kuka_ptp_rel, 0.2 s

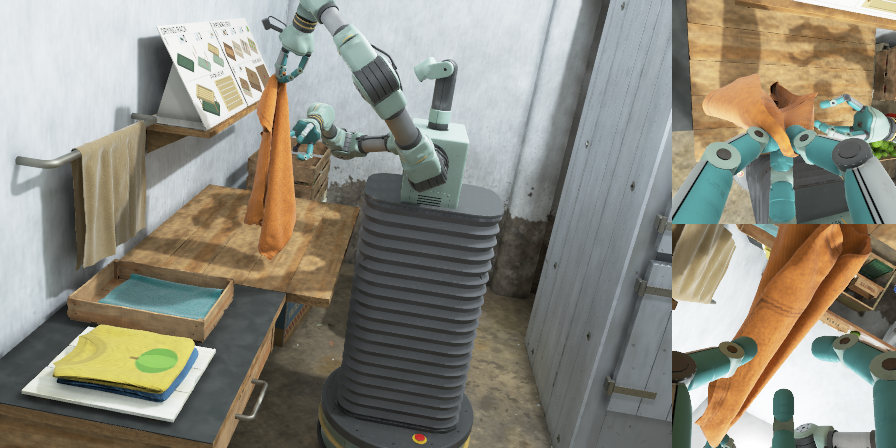R joints 67 34 -50 122 -109 56 74, 448 53 1125, 15 95 -28, -99 16 0, 48, tips 0 -32 147, 28 16 146, -28 16 146. L joints 150 40 -107 76 -90 119 -55, 466 229 1359, 33 -29 -90, 48 -77 43, 0, tips 0 9 148, 5 -5 148, -5 -5 148. Torso joints 329. Base. Camera 106 1920 1593, 9 -93 -35, -98 -14 11

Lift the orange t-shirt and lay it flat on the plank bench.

R: GRIP(47.8)
L: PTP_REL {A1 0.09, A2 -0.39, A3 -0.33, A4 -0.46, A5 -0.16, A6 0.64, A7 -4.46}
L: GRIP(41.6)
